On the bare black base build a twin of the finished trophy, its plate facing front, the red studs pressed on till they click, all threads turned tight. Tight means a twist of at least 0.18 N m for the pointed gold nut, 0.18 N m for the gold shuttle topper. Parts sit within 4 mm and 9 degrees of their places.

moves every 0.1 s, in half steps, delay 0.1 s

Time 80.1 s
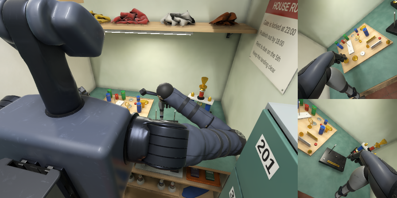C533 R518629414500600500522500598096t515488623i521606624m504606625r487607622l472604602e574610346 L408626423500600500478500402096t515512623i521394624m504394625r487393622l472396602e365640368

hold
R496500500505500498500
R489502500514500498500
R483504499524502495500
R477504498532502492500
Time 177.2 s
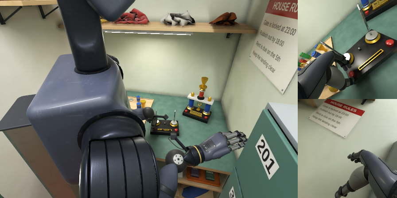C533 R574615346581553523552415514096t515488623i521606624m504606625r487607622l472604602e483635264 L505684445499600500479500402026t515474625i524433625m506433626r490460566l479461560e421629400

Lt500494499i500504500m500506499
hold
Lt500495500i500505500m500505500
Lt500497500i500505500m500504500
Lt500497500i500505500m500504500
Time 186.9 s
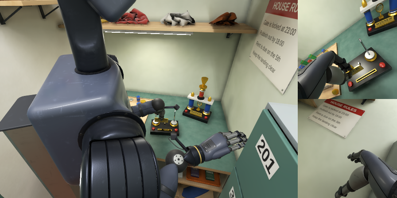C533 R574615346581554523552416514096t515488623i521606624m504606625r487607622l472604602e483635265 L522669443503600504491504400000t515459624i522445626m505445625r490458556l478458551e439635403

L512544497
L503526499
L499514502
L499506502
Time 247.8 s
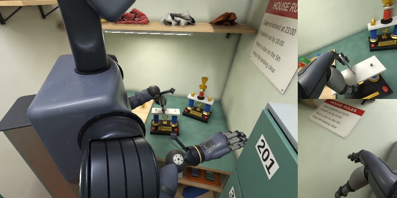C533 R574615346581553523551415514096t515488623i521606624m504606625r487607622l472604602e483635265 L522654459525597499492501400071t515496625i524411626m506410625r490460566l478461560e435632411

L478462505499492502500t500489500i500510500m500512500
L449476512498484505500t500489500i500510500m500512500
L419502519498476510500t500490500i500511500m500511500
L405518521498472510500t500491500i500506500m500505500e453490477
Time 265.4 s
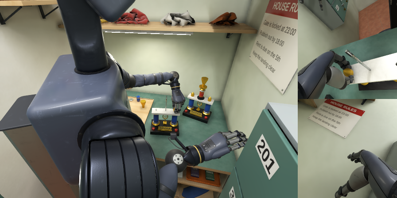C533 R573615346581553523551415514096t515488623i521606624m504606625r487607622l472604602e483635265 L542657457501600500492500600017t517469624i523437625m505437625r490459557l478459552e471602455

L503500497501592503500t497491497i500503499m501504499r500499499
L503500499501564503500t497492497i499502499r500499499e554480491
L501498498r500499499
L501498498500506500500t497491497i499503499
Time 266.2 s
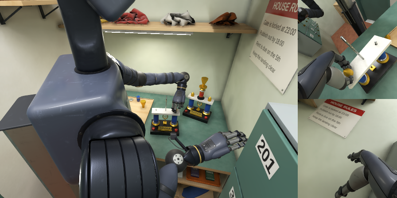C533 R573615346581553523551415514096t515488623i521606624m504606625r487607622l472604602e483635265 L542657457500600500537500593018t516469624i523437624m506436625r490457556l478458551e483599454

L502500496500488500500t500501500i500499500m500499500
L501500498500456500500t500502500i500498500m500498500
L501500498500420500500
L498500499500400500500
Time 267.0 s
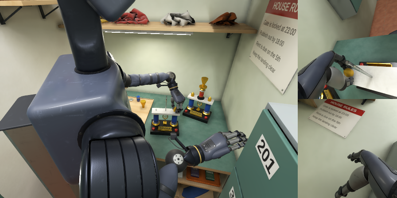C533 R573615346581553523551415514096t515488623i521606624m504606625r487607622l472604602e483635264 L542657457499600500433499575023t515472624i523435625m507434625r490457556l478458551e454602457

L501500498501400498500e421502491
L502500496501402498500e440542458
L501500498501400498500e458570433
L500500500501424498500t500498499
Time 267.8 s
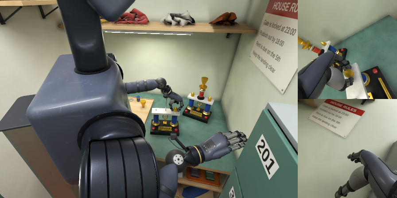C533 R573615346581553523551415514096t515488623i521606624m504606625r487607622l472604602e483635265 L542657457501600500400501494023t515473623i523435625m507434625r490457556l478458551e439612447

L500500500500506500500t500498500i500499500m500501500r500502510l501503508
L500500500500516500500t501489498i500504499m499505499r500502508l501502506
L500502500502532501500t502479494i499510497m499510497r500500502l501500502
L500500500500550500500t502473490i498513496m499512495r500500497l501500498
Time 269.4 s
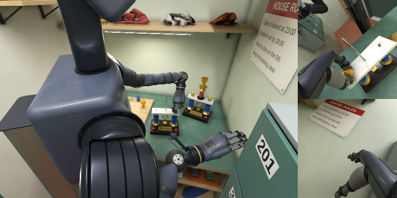C533 R574615346581553523552415514096t515488623i521606624m504606625r487607622l472604602e483635265 L542657457501600499536500593018t516470624i524437625m506437625r490458556l478459551e482599454

Lt498495499
L501500498t499493499i499505499m500503499
Lt499493498i499504499
L501500498502496501500t500498499i500501500m500501500
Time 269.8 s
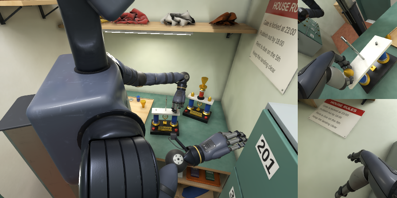C533 R573615346581553523551415514096t515488623i521606624m504606625r487607622l472604602e483635264 L542657457500600500537500593018t515470624i524437625m506437625r490457556l478459551e483599454

L501500498502484501500t500501500i500499500m500499500
L500500500500448500500t500502500i500498500m500498500
L500502500500414500500m500498500
L497500501500398500500
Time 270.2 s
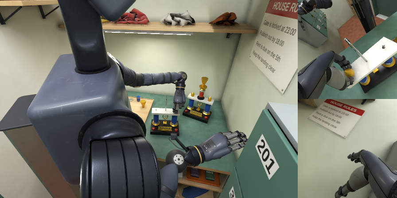C533 R574615346581554523552416514096t515488623i521606624m504606625r487607622l472604602e483635264 L542657457499600500502500600023t515473624i524435625m506435625r490457556l478459551e474601455

L497498501501396498500
L498498499501396498500
L500500500499394497500t500499500i500499500m500499500r500501501l500500501
L500500500499396497500r500501502
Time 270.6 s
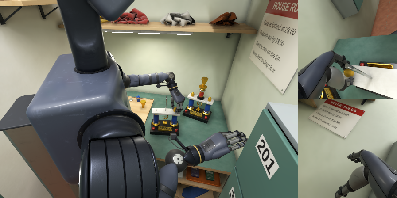C533 R573615346581553523551415514096t515488623i521606624m504606625r487607622l472604602e483635264 L542657457499600500431499572023t515473624i524434625m506435625r490457557l478459551e453603456

L501500498500400500500i500499500l500501501e422504489
L502498496500402500500l500500501e443542457
L501498498501404498500r500500502l500500502e461566435
L500500500501432498500
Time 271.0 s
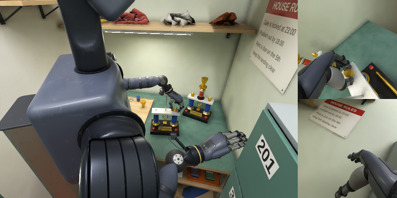C533 R573615346581553523551415514096t515488623i521606624m504606625r487607622l472604602e483635264 L542657457499600499400500507024t515473624i524433625m506434625r490458559l478459553e440611449

L500500500501470498500
Ll501501500
Lt501499500l501501500
hold
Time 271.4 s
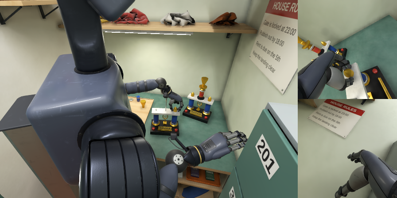C533 R574615346581553523551415514096t515488623i521606624m504606625r487607622l472604602e483635264 L542657457500600499400500494024t515473624i524433625m506434625r490458560l478460554e439613446

hold
hold
L501500498
hold
hold
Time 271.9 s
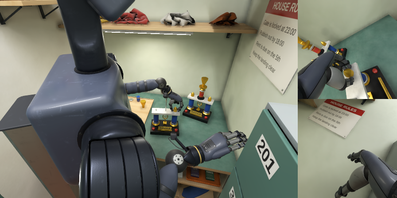C533 R573615346581553523552415514096t515488623i521606624m504606625r487607622l472604602e483635264 L542657457500600500400500494024t516473624i524433625m506434625r490458560l478460554e439613446

L500500500500506500500t499500500i500503500m500502500r500502506l501501506
L500500500500516500500t500496499l501501505
L500500500500532500500t501487497i499506498m500505498r500500502l500500502
L500500500500550500500t502477493i498509497m500509496r500500497l500500498
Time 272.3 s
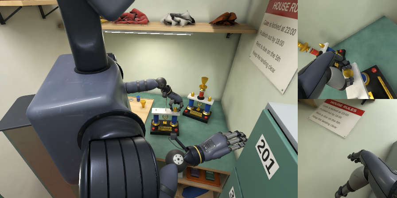C533 R573615346581553523551415514096t515488623i521606624m504606625r487607622l472604602e483635264 L542657457500600500400500507019t516471624i524437625m506436625r490460565l479461559e440611448

L502500501500570500500i498509497r500500497
L504498502500584500500t501479493i499509497m500509497r500500497l501499498e550480526
L504498502500592500500t500480494r500500497l501499498
L504498500500594500500t499482494i499508498l501499498
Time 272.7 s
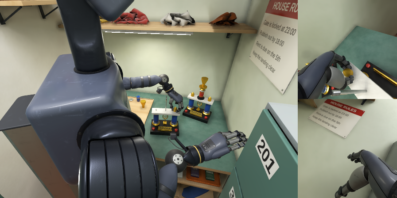C533 R573615346581553523551415514096t515488623i521606624m504606625r487607622l472604602e483635264 L542657457499600500421499561017t517469624i524438624m507437624r490460561l479460556e449606454

L503498499498594499500t499484494i499507498m499507497r500500497l500500498
L503498499498594499500t499486496i499506499m499506498l500500498
L504498500500594500500t498488496i499504498m500505498r500499498l500500498
L505498498500594500500t498489497i499504499r500499498l500499498
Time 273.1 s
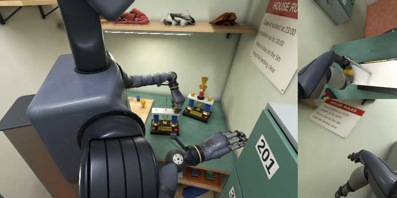C533 R573615346581553523551415514096t515488623i521606624m504606625r487607622l472604602e483635265 L542657457500600500479500598017t517470624i524437625m506437625r490460558l479460553e467603455

L503498497500594500500t498490498m500504499
L503498497499588502500t498490497i499504499r499499499l500499499
L503498497499556502500l500499499
Lt498491497i499503499r500498499e517490501
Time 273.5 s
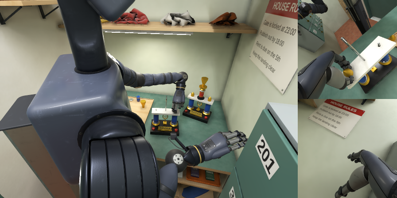C533 R574615346581553523552416514096t515488623i521606624m504606625r487607622l472604602e483635265 L542657457500600500536500593018t517470624i524437625m506436625r490458556l478458551e482600453

Lm500504498
hold
Lt498493498i500503499m500503499
L503498497500494500500t499498500i500501500m500501500
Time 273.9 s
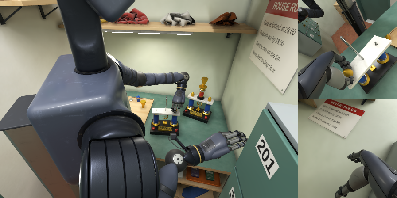C533 R573615346581553523551415514096t515488623i521606624m504606625r487607622l472604602e483635265 L542657457500600500537500593018t516470624i523437625m506436625r490457556l478458551e483599454

L503498497500482500500t500501500i500499500m500499500
L502500496502450501500t500502500i500498500m500498500
L501500498502416501500
L498500499500398500500i500499500
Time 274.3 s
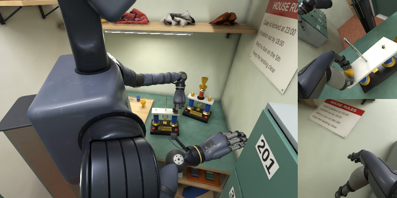C533 R574615346581554523552416514096t515488623i521606624m504606625r487607622l472604602e483635265 L542657457499600500502500600023t517473624i524435625m506434625r490457556l478458551e474601455

L498500499501394498500
L498500499501396498500
L498498499498396499500
L501500498498396499500
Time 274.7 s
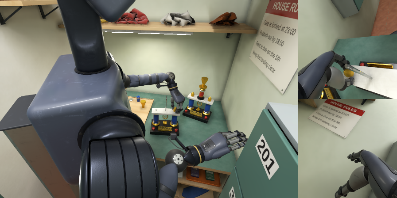C533 R573615346581553523551415514096t515488623i521606624m504606625r487607622l472604602e483635265 L542657457499600500431499572024t516473624i524435625m506434625r490457556l478458551e453604456

L501500498501400498500i500499500m500499500r500503503l500501501e423506485
L502500496501402498500t499500500r500503504l501502505e442546452
L501500498501402498500e463570431
L500500500501432498500
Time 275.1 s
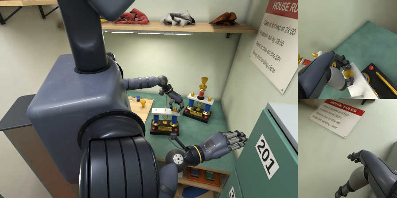C533 R573615346581553523551416514096t515488623i521606624m504606625r487607622l472604602e483635264 L542657457500600499400500507025t516473624i524434625m506433625r490460560l479460555e440611448

L499498502503472499500r500500502l500500501
L499500502502494501500l500500501
hold
Lr500499501
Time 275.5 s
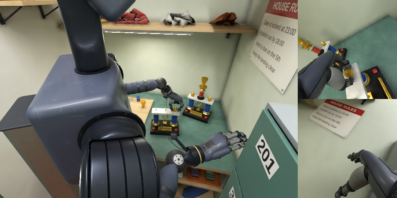C533 R574615346581553523552416514096t515488623i521606624m504606625r487607622l472604602e483635265 L542657457500600500400500494025t516473624i524434625m506433625r490460561l478460556e439614445

hold
L501500498500502500500r500500504l500501503
L501500498500508500500t500491498i499504499m500504499r500500503l500501502
L500500500500518500500t500498500i500501500m500501500r500500503l500501502
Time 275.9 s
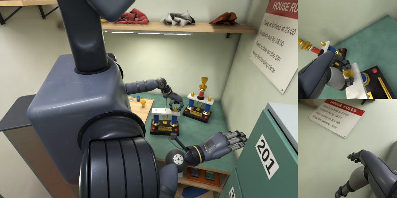C533 R573615346581553523551415514096t515488623i521606624m504606625r487607622l472604602e483635265 L542657457500600500400500497022t515472624i523435625m506434625r490460565l478461558e440613446

L500500500500536500500t501490497i500504499m500504498r499500500l501500500
L502500501500556500500t502480494i499508498m499508497r500500497l501499498
L502500501500576500500t502473490i498511496m499512495r500500497e536474532
L504500502500588500500t501475491r500500497l501500497
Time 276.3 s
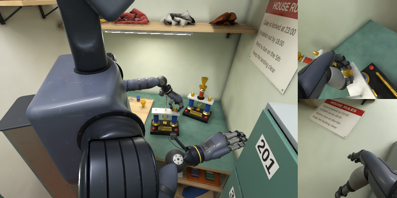C533 R573615346581553523551415514096t515488623i521606624m504606625r487607622l472604602e483635265 L542657457500600500407499536016t518468623i523438624m506437624r490459563l479460557e443608452

L504498502500592500500t499476491i499510497m500511496r500500497l500500498
L504498502498594499500t498478492i499509498m500510497l500500498
L504500500498594499500t497481493i499508498m500509497r500500497l500500498
L504500500500594500500t496484494i499507498m500507497l500499498
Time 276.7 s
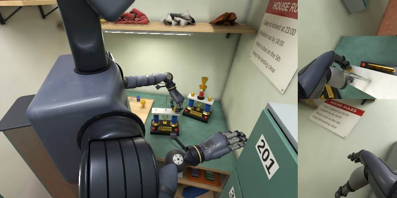C533 R573615346581553523551415514096t515488623i521606624m504606625r487607622l472604602e483635265 L541657457500600500451500587016t518468624i523438625m506437624r490460560l479460554e459605455

L504500500500594500500t496487496i500505499m500505498r500499497l500499498
L505500498499594502500t495490497i500504499m500504499l500499498
L503500497499594502500t495491497i500503499
L503498497500580500500t495492498i499502499m501504499r499499499l500499499
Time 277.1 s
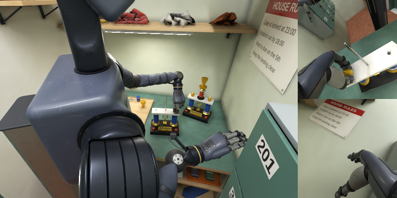C533 R573615346581553523551415514096t515488623i521606624m504606625r487607622l472604602e483635265 L542657457500600500518500598017t517469624i524438625m506436625r490459557l478459552e478601454

L503498497500544500500t496492498m501503499e537484497
Lr500499499
Lr500499499
L504500495500502500500
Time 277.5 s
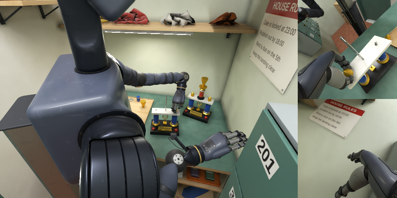C533 R573615346581553523551415514096t515488623i521606624m504606625r487607622l472604602e483635265 L542657457500600500537500593018t516469624i523437625m507436625r490458556l478458551e482599454

hold
hold
L504500495500494500500t498495499i500501500m500502499
L504500495500482500500t500499500i500501500m500501500
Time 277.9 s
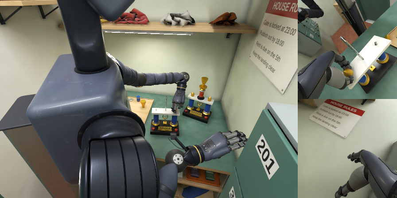C533 R573615346581553523551415514096t515488623i521606624m504606625r487607622l472604602e483635265 L542657457500600500536500593018t516469624i523437625m507435625r490457556l478458551e482599454

L504500495500448500500t500501500i500499500m500499500
L502500496500414500500t500502500i500498500m500498500
L501500498500400500500
L498500499500396500500
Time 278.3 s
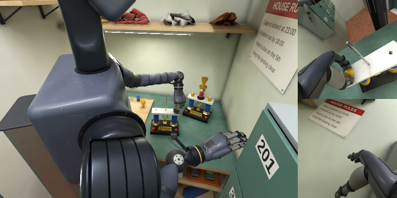C533 R574615346581554523552416514096t515488623i521606624m504606625r487607622l472604602e483635264 L542657457500600500482500598024t516473625i523435625m507434625r490457556l478458551e469603456

L498500499500394500500
L498500499500396500500t501498499
L498500499501398498500i500501500
L499500497501400498500e421508486
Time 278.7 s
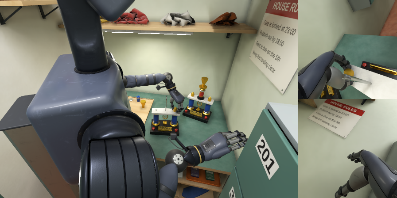C533 R573615346581553523551415514096t515488623i521606624m504606625r487607622l472604602e483635264 L542657457499600500418499558023t516473624i523435625m507433625r490457556l478458551e448604456

L502500496501400498500e442548452
L501500498501400498500t500499500e464570429
L500498500501432498500
hold
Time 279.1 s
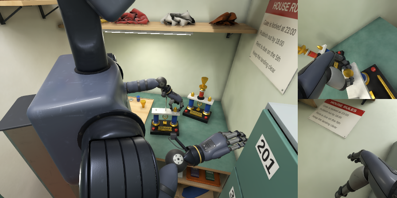C533 R573615346581553523551415514096t515488623i521606624m504606625r487607622l472604602e483635265 L542657457500600500400500497023t516473624i523436625m507433625r490457556l478458551e440614445

L502502501502496501500
hold
Lt499500500i500501500m499503500r500502510l501503508
L500500500500504500500t499494499m499503499
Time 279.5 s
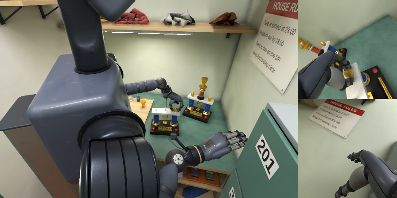C533 R573615346581553523551415514096t515488623i521606624m504606625r487607622l472604602e483635265 L542657457500600500400500495023t516473624i523436625m507434625r490459558l478460553e440614445

L501500498500512500500t500485496i499506498m499506497r500501505l501501504
L500500500500530500500t501482495i499507498m500506497r500500497l500499498
L500500500500548500500t501485495r500500497l501500497
L502500501500568500500t501484495i499507498m500505498r500500497l501500498
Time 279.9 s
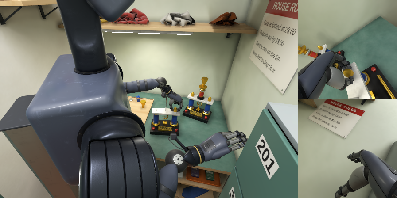C533 R573615346581553523551415514096t515488623i521606624m504606625r487607622l472604602e483635265 L542657457500600500401500516018t516470624i523437625m506437624r490460562l479461556e441610449

L502500501500584500500t501482494i499508497m500506498r500500497l501499498e546478529
L503500499500592500500t501480494i499510497m500507498l500500498
L503498499500594500500t501479493m500508498r500499497l500500498
L503498499497594501500l500500498
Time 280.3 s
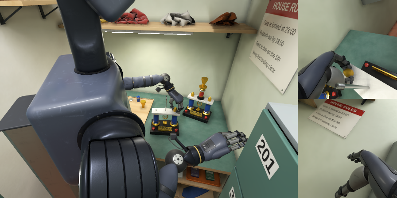C533 R573615346581553523551415514096t515488623i521606624m504606625r487607622l472604602e483635265 L542657457500600501432499573017t517469624i524437625m506437624r490459559l479460553e453606454

L503500499497594501500t500482494i498508497m500506497r500499498l500499498
L501500498500594500500t499485495i498507498m500505498
L502500496502594501500t498487496i498506498m500504498r500499499l500499499
L502500496501594503500t498488497m500503499l500499499
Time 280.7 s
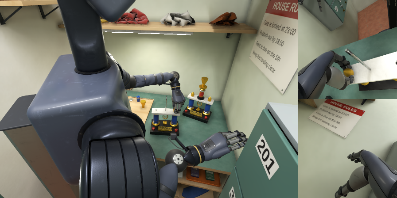C533 R573615346581553523551415514096t515488623i521606624m504606625r487607622l472604602e483635265 L542657457501600500494500600017t517470624i524437625m506437624r490458557l478459551e472603455

L502498496499590502500t498489497r499499499
L501498498499558502500i499506499e551480494
L501498498501522503500
Lt498489497
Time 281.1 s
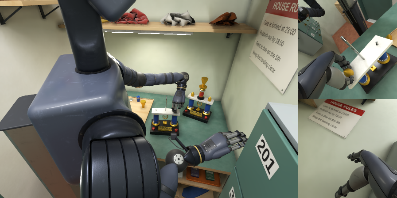C533 R574615346581553523552416514096t515488623i521606624m504606625r487607622l472604602e483635265 L542657457500600500537500593018t517470624i523436625m506437624r490457556l478459551e483599454

Lt498490497i499506498m500503499r500499500
L501500498500500500500t498492498i500504499m500502499
L502500496500496500500t500497499i500501499m500501499r500500499
L502500496500486500500t500501500i500499500m500499500r500501500
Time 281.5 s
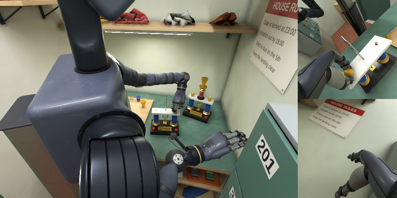C533 R573615346581553523552416514096t515488623i521606624m504606625r487607622l472604602e483635264 L542657457500600500536500593019t516471624i524436625m506437624r490457556l478459551e483599454

L501500498500452500500t500502500i499498500m500498500
L500500500500416500500i500498500m500497500
L497500501500400500500m500499500
L496500500500396500500i500499500
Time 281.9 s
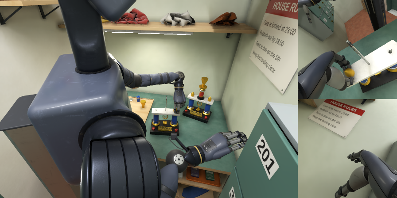C533 R574615346581554523552416514096t515488623i521606624m504606625r487607622l472604602e483635264 L543658457500600500484500599024t516473624i524434625m506434624r490458556l478459551e470603455

L496498498501394498500
L498498499501394498500
L500500500500396500500
L501500498500396500500e421508486
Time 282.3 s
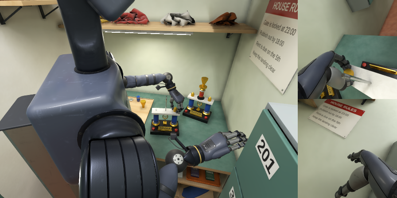C533 R573615346581553523551415514096t515488623i521606624m504606625r487607622l472604602e483635264 L542657457499600500419499559024t516473624i523434625m506435624r490458556l478459551e449605455

L501500498501396498500i500499500l500500501e437538459
L501500498501402498500m500499500r500501502l500501502e458556442
L500498500501432498500
hold
